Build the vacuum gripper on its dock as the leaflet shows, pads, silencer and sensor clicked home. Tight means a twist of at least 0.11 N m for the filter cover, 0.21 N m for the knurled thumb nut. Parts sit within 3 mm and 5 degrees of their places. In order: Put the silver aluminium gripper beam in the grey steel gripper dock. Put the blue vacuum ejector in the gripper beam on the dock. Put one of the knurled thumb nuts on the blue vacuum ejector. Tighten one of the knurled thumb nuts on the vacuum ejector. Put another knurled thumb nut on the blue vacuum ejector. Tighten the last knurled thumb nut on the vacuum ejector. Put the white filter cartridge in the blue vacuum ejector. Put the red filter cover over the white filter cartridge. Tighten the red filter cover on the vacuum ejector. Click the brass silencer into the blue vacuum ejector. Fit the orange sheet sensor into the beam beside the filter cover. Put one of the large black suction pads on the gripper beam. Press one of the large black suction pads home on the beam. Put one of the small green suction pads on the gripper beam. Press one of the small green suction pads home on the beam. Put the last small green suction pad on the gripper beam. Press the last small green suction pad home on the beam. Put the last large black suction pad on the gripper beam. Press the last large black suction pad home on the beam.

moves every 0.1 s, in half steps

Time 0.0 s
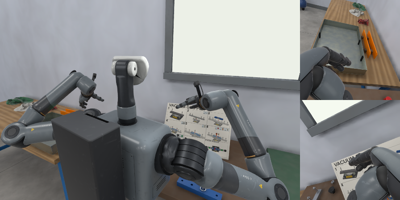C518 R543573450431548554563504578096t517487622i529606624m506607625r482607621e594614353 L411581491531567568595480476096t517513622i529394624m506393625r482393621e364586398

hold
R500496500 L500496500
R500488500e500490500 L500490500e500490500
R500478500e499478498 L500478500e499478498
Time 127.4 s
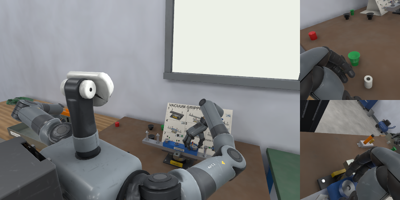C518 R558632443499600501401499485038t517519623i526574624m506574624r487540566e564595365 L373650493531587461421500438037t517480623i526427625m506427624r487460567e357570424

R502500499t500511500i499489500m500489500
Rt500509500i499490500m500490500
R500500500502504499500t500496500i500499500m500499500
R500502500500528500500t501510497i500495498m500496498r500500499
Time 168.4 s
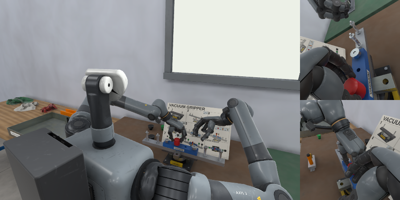C518 R559605426444579476460500592035t517521624i526573625m506573625r487540567e584607338 L536629453502600499401502510031t517477623i526430625m506430625r486458556e423565468

L500500500t500507500i501493500m500493500r500501503
Lt500509500i501489500m500488500r500502506
Lt500507501i501491500m500492500r500503507
Lt500503500i500496500m500497500r500501506
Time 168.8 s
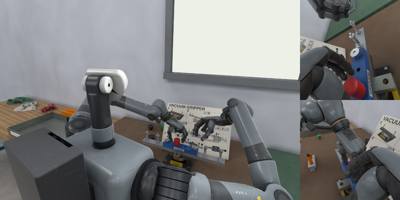C518 R559605426444579476460500592035t517521624i526573625m506573625r487540567e584607338 L536629453502600499401502510049t517486623i527420625m506420625r487460562e423565468

Lr500500505
Li500501500
L504500501
L516500499499500502500
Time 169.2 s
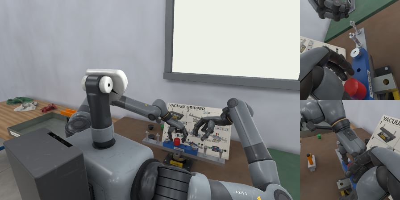C518 R559605426444579476460500592035t517521624i526573625m506573625r487540567e584607338 L537629453502600499401502510048t517485623i526421625m506421625r487460566e424565468

L526498503497500505500
L524498516
L522498523t500498500
L527500519t500494500
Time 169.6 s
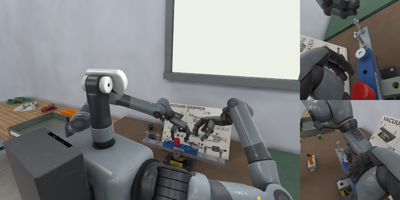C518 R559605426444579476460500592035t517521624i526573625m506573625r487540567e584607338 L542629456500600498401500510053t517491623i526421625m506421625r487460566e429566469

L531500507t500493500
L534498494t501491500e532496496
L532498480t502490500
L524498468t504491500
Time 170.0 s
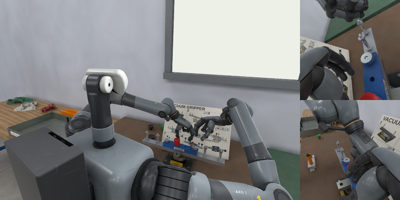C518 R559605427444579476460500592035t517521624i526573625m506573625r487540567e584607338 L548629456500600498401500511048t512486623i526421625m506421625r487460566e435566468

L511500459t507493501
L494500460500500500500t508498501
L480500468t506503501
L469502480t504506501
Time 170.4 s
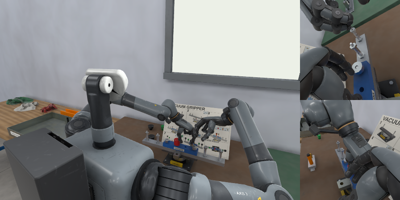C518 R559605426444579476460500592035t517521624i526573625m506573625r487540567e584607337 L548628448500600498401500511039t519477624i526421625m506421625r487460566e436565468

L467502493t501507500
R499500502 L467502508t499508500
L470502520t497509500
L478502530t495509500
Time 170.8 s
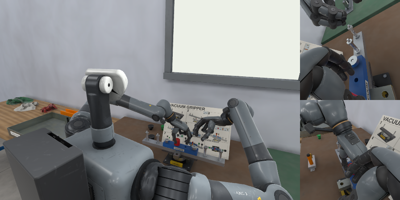C518 R559605426444579476460500592035t517521624i526573625m506573625r487540567e584607338 L541629449500600498401500511045t523482624i526421625m506421625r487460566e429565468

L490500536t494507500
L505500536t493503500e504498499
L518500530t494500500
L528500517t496497500
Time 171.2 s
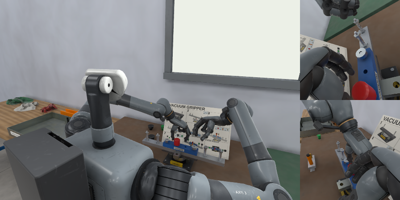C518 R559605427444579476460500592035t517521624i526573625m506573625r487540567e584607338 L541629456500600498401500511053t516491624i526421625m506421625r487460566e429565468

L531500505t498496500
L530498495t500495500
R501500498 L528498483t502493500
L522498470t504492500
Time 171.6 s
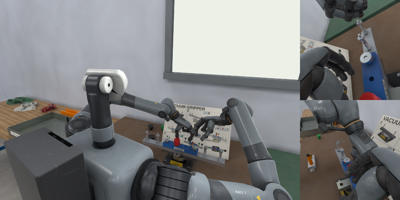C518 R559605427444579476460500592035t517521624i526573625m506573625r487540567e584607338 L548629456500600498401500511050t510488623i526421625m506421625r487460566e435566468

L511498461t507493500
L497500457t509495500
L488500462t509501501
R496498499 L494502473t506505501e501490498
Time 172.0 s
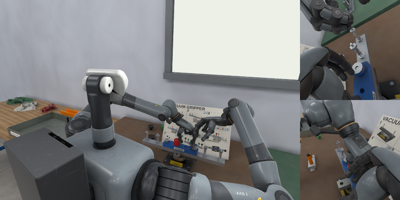C518 R559605426444579476460500592035t517521624i526573625m506573625r487540567e584607337 L548629448500600498401500511042t518480623i526421625m506421625r487460566e437565468

L496502480t503506501
L480500483t499504500
L460500491t497503500
L449500505
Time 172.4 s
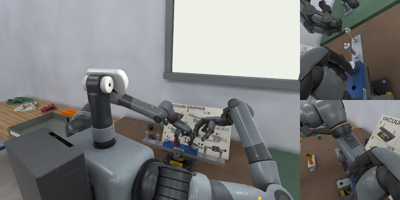C518 R559605426444579476460500592035t517521624i526573625m506573625r487540567e584607338 L544629445500600498401500511047t519484624i526421625m506421625r487460566e433564468

L451500523
L462504541
L479508542498488501500
L491506524498458501500
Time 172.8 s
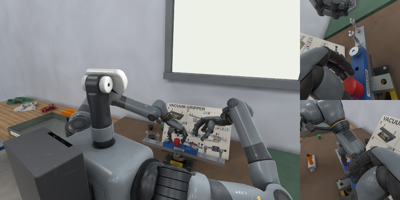C518 R559605427444579476460500592035t517521624i526573625m506573625r487540567e584607338 L536630453500600497400500503047t517485624i526421625m506421625r487460566e424565468

L497502505498434501500e500530506
L499500498498416501500
L499500498498404501500
L502498499499424498500
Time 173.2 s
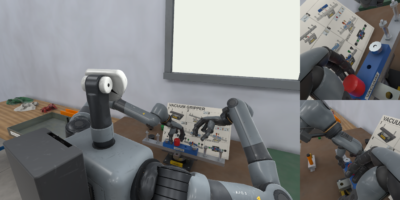C518 R559605426444579476460500592035t517521624i526573625m506573625r487540567e584607338 L535630453501600496417499444047t517485624i526421625m506421625r487460566e427569469

L504498499499464498500
L501500498500492500500
hold
hold
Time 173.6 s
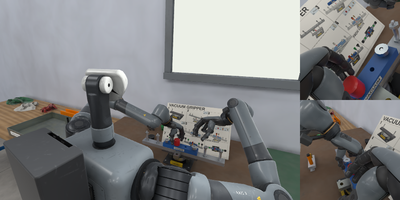C518 R559605426444579476460500592035t517521624i526573625m506573625r487540567e584607338 L536630453502600496422499437047t517485624i526421625m506421625r487460566e429569469

hold
L504498499t500497500i500503500m500504500
Lt500491500i499509500m500509500
L502498499t500488500i499512500m500512500
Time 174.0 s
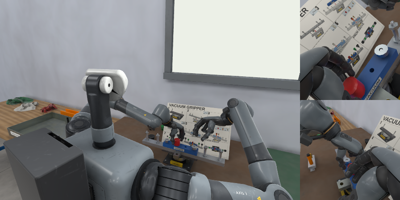C518 R559605426444579476460500592035t517521624i526573625m506573625r487540567e584607338 L536630453502600496422499437037t517480624i526427625m506427625r487460566e430569469

Lt500489500i499512500m500512500
Lt500491500i500503500m500506500
L500500500500508500500t501495499i500504499m500503499
L498502499500542500500t502482495i499509497m500508496r500500498
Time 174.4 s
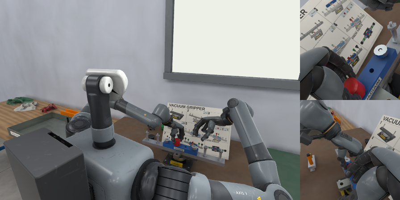C518 R559605426444579476460500592035t517521624i526573625m506573625r487540567e584607338 L536630453501600496418499442028t517476624i526430625m506432625r487460566e430569469

L498502501502578499500t503471489i499516495m500514493r500500497
L498502501501590498500t503469488i499517495m500515493e464494498
L498500501501586498500t503467487i498520494m500517493r500500497
L499500502501582498500t503468488r500500497
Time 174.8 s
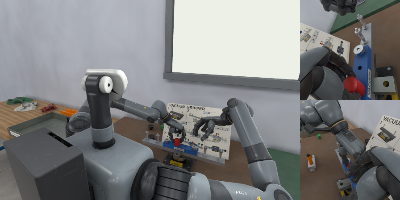C518 R559605426444579476460500592035t517521624i526573625m506573625r487540567e584607338 L536630453501600497400501503026t517474623i526431625m506432624r487460563e423569469

L499500502501578498500t503469488e511502501
L499500502501576498500r500500497
L498500501501566498500
L498500501502554499500
